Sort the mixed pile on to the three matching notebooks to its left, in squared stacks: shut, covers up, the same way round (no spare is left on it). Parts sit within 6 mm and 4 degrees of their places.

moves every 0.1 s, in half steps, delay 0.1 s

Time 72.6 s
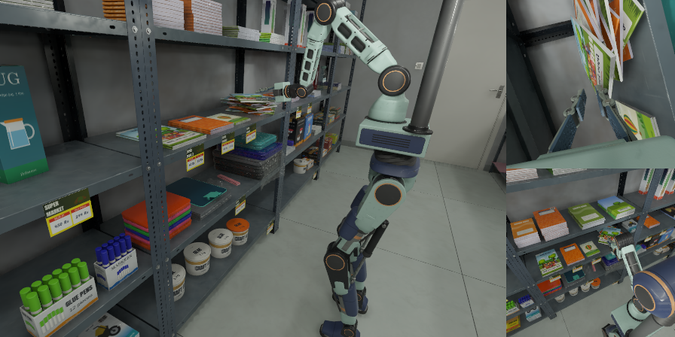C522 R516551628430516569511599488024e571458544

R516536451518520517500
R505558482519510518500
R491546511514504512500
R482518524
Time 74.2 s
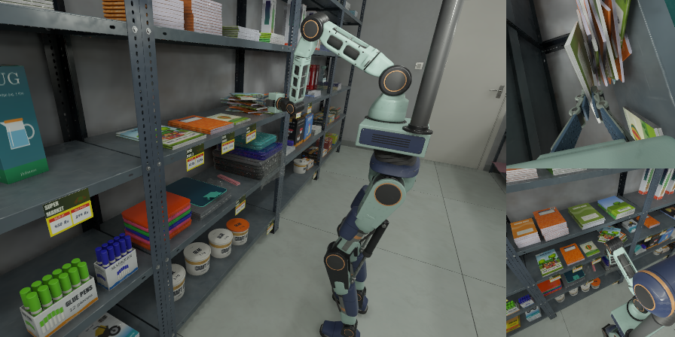C522 R510554631436500577500600500007e561471546

hold
hold
hold
R500496500
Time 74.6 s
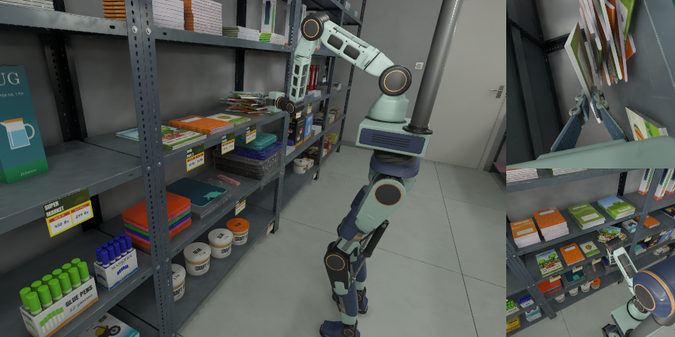C522 R510554631436499577499600500007e561472546

hold
R500494500504500501500
hold
hold
hold
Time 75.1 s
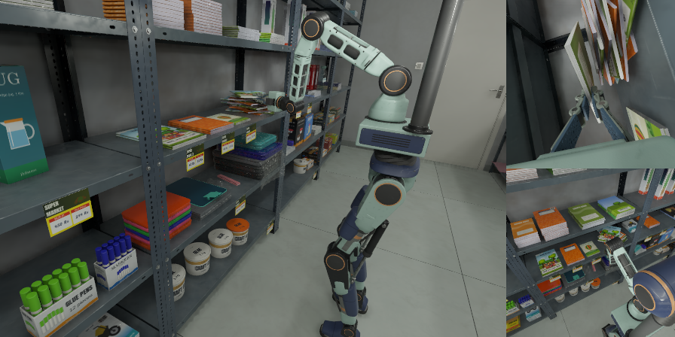C522 R510553631436499577499600501007e561472546

R484498458503492502500
R468498414503486502500e488492463
R460498394502484501500e488490453
R461498400503484499500e490490457
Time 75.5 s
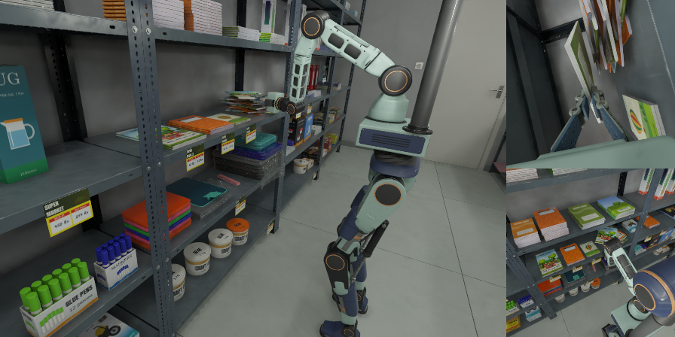C522 R505553616430498571499600501007e560470539

R462498402504482501500e489492462
R461498400503482502500e489494462
R463498401502484501500e492496458
R463500403502484501500e492496458
